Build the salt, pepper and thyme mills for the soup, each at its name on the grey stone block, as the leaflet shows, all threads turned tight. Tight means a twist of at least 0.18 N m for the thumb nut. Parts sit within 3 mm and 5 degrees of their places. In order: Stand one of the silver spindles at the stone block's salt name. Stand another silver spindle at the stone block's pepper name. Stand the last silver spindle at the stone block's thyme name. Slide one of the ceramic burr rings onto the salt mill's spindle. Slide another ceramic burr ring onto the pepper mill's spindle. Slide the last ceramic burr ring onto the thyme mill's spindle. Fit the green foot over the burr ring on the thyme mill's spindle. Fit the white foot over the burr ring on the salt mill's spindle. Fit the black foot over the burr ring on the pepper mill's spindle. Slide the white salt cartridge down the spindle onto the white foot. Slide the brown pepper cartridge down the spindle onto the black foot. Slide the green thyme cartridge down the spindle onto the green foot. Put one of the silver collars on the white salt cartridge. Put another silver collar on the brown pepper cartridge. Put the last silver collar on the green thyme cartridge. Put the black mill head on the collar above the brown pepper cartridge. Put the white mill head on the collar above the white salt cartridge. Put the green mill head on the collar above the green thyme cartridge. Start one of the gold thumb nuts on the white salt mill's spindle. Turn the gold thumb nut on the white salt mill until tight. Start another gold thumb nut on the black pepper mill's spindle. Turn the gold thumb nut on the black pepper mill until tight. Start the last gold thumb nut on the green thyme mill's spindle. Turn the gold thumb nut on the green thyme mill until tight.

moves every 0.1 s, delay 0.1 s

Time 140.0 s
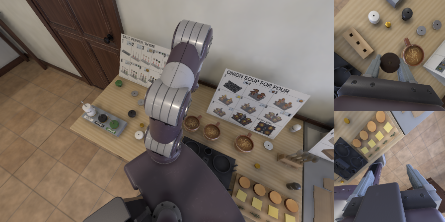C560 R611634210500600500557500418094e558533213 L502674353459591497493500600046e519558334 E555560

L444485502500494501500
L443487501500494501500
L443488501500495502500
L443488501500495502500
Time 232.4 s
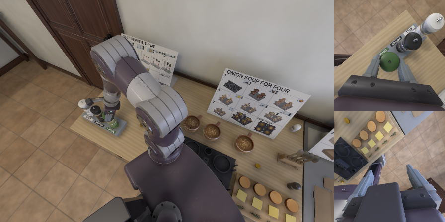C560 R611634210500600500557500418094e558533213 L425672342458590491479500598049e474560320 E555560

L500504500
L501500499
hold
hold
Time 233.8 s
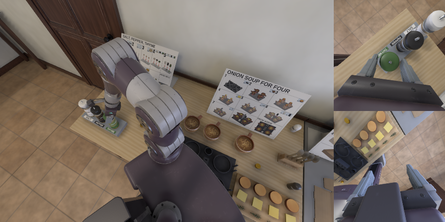C560 R612634210500600500557500418094e559533213 L425672342458590491479500598063e474562321 E555560

L512463500500499499483
L529470501500498498500
L547483503500497497500
Re499500500 L557494503500496497500e524486499
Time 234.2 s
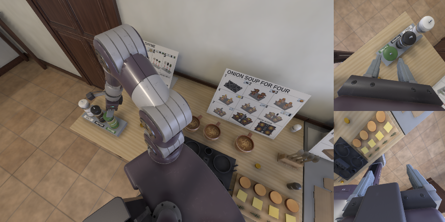C560 R612634210500600500557500418094e559533213 L433660342459591491477500597046e480552317 E555560

L559499504501496496500e521488502
Re502499500 L559501504501497496500e519488506
L559501503501496495500
Re500502500 L559502503500496495500e520492507
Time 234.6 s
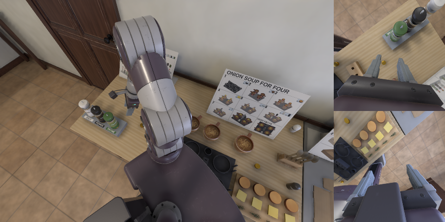C560 R611635210500600500557500418094e559533213 L457660343463592490472499596046e490547316 E555560

L559502503500496495500e521495506
Re500501500 L559502503501496496500e522497504
L559501503501496496500
L559501503501497495500
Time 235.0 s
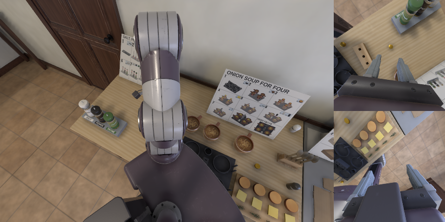C560 R612635210500600500557500418094e558534213 L481660345467594489467499594046e500545318 E555560

L559501503501497495500
L559501503501496495500
L559501503501496495500
L559501502500496495500
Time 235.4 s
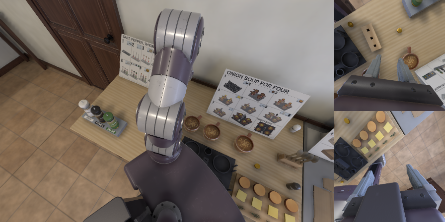C560 R611635210500600500557500418094e558534213 L506660346472595490462498593046e510545319 E555560

L559501502500496495500
L559503498501496495500
L558505492501496495500
L555506484501496495500
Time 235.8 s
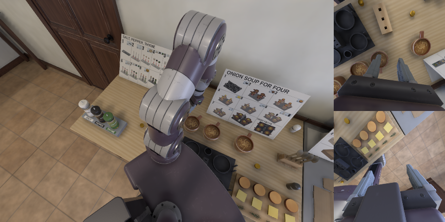C560 R611635210500600500557500418094e558534213 L530661346476597490457499590046e520547320 E555560

L553508477501496495500
L550510472501496496500
L548511468501496496500
L546512466501496496500
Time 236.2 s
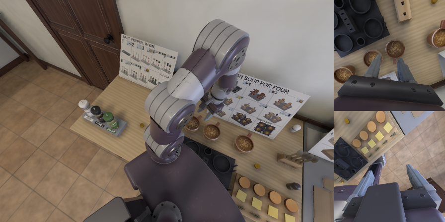C560 R611635210500600500557500418094e558534213 L552665336481598491452498588046e531551318 E555560

L546512466501496495500
L546512466500496495500
L546512466500496496500
L546511466501496496500
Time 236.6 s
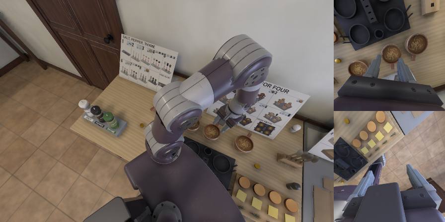C560 R611635210500600500557500418094e558534213 L571670322486599493447499585046e542555312 E555560

L546511466501496496500
L545512466501497496500
L545512466501497496500
L545512466501496496500
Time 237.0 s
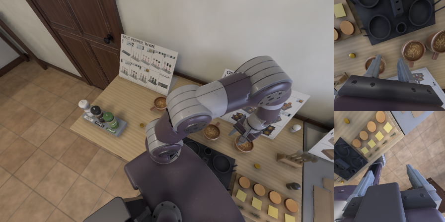C560 R611635210500600500557500418094e558534213 L590675308490599495443498582046e553562304 E555560

L545512466501496496500
L545511467501496497500
L545512467501496497500
L543518468501496496500
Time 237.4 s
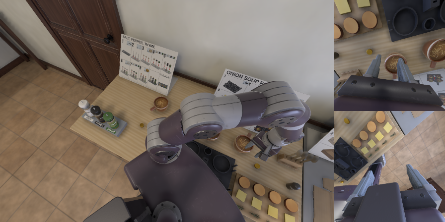C560 R611635210500600500557500418094e558534213 L609679294493600497438498579046e564571296 E555560

L539525471501496496500
L529533478501496496500
L518538486502497496500
L508532494501498497500
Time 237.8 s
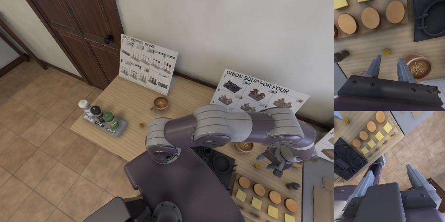C560 R611635210500600500557500418094e557534214 L624691284497600499434499575046e572586288 E555560

L502521498500499497500
L500510500500499498500
hold
hold
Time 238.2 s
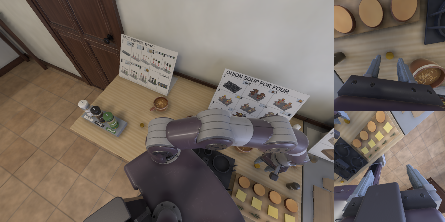C560 R611635210500600500557500418094e557534213 L625699283499600500433499574046e575595287 E555560

hold
hold
L498499500
L497499501
hold
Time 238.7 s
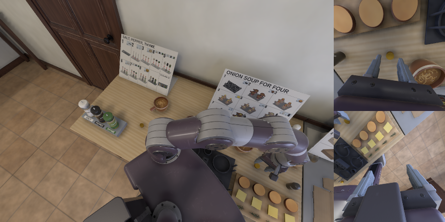C560 R611635210500600500557500418094e557534213 L625699283499600500433500574046e575595287 E555560

hold
hold
L498503501
L497508501
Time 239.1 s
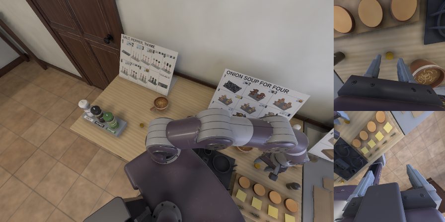C560 R611635210500600500557500418094e558534213 L625699283499600500433500574046e575595287 E555560

L497515501500500499500
L498519501
L498517501
L499511500
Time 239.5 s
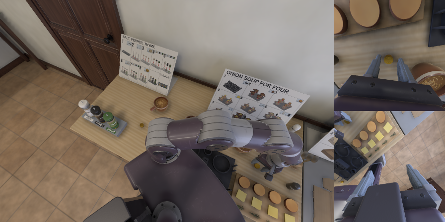C560 R611635210500600500557500418094e558534213 L625706283500600500433500574046e576599287 E555560

L499505500
hold
hold
L498499500500500500466
hold
